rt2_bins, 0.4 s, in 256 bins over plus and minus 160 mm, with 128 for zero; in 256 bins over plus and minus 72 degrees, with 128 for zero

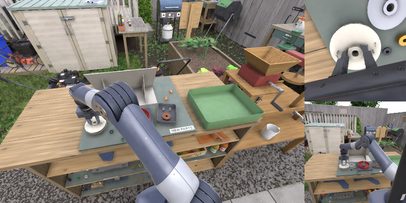R 550 360 70, 0 0 -100, -1 -100 0, 33. Base. Camera 22 138 690, 70 -16 -70, -22 -98 0

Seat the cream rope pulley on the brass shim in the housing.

0 127 72 172 128 128 128 255 128 128 128
